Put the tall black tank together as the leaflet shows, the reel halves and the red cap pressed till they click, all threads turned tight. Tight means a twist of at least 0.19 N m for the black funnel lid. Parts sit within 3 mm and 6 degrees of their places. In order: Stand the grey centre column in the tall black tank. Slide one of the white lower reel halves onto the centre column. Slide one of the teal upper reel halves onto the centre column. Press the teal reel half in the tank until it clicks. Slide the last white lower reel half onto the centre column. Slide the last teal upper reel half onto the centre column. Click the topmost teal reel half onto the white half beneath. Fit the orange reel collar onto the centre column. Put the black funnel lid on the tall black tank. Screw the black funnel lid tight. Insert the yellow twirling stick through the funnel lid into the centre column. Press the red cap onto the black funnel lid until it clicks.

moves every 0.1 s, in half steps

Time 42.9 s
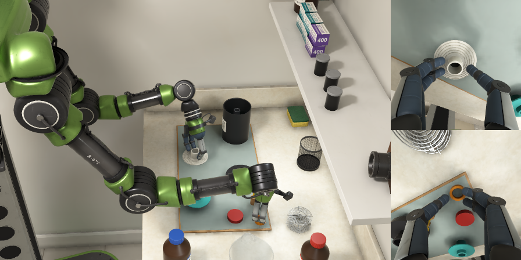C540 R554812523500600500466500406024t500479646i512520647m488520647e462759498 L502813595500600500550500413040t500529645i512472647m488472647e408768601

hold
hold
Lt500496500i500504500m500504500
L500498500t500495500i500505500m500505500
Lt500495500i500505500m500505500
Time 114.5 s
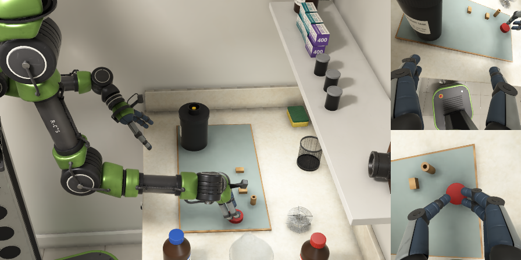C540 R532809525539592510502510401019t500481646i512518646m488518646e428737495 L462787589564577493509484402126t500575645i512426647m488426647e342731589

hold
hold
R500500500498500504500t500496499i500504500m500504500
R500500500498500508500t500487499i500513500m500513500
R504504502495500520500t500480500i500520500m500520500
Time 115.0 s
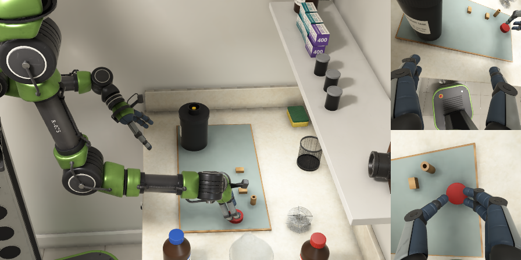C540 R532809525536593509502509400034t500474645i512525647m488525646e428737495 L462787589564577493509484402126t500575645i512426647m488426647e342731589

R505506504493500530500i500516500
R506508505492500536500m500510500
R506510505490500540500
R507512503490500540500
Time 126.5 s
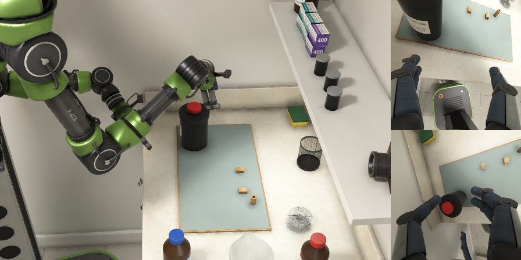C540 R518750593531591529494532405057t500462645i512536646m488536646e435734510 L462787589564577493509484402126t500575645i512426647m488426647e342731589

hold
hold
hold
hold
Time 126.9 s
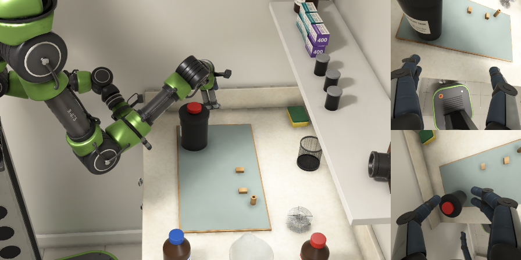C540 R518750593531591529494532405057t500462645i512536646m488536646e435734510 L462787589564577493509484402126t500575645i512426647m488426647e342731589

done
